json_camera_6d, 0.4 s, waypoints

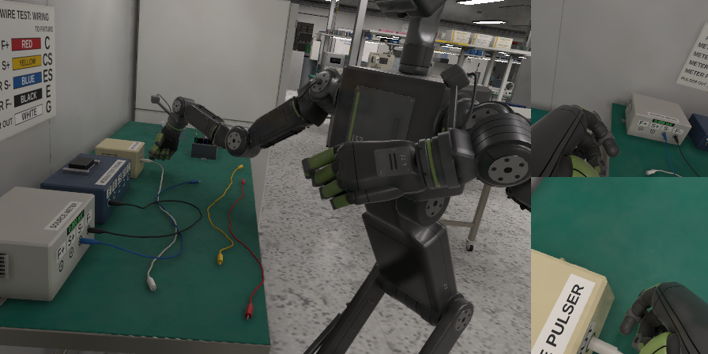R -404 -62 1511, -51 82 -27, -17 21 96, 13, tips 17 27 106, 17 66 108, 7 44 74, -10 41 65, -22 39 59. L 85 2 609, -43 28 86, 90 7 42, 14, tips 17 -27 107, 18 -67 108, 6 -44 74, -10 -40 66, -21 -39 60. Base. Camera 512, 13 -94 -31
{"right": {"position": [-0.404, -0.062, 1.511], "rotation": [-0.841, -0.540, -0.033, -0.172, 0.209, 0.963], "gripper": 0.013, "thumb": [0.017, 0.027, 0.106], "index": [0.017, 0.066, 0.108], "middle": [0.007, 0.044, 0.074], "ring": [-0.010, 0.041, 0.065], "little": [-0.022, 0.039, 0.059]}, "left": {"position": [0.085, 0.002, 0.609], "rotation": [-0.054, -0.958, 0.283, 0.902, 0.075, 0.425], "gripper": 0.014, "thumb": [0.017, -0.027, 0.107], "index": [0.018, -0.067, 0.108], "middle": [0.006, -0.044, 0.074], "ring": [-0.010, -0.040, 0.066], "little": [-0.021, -0.039, 0.060]}, "base": [0.000, 0.000, 0.000]}

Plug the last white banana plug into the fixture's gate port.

{"right": {"position": [-0.353, -0.091, 1.483], "rotation": [-0.808, -0.581, -0.099, -0.225, 0.149, 0.963], "gripper": 0.014, "thumb": [0.017, 0.026, 0.106], "index": [0.017, 0.066, 0.108], "middle": [0.007, 0.044, 0.074], "ring": [-0.010, 0.040, 0.066], "little": [-0.021, 0.039, 0.060]}, "left": {"position": [0.085, 0.002, 0.609], "rotation": [-0.053, -0.958, 0.283, 0.902, 0.076, 0.425], "gripper": 0.014, "thumb": [0.017, -0.027, 0.107], "index": [0.018, -0.068, 0.108], "middle": [0.006, -0.044, 0.074], "ring": [-0.010, -0.040, 0.066], "little": [-0.021, -0.039, 0.060]}, "base": [0.000, 0.000, 0.000]}
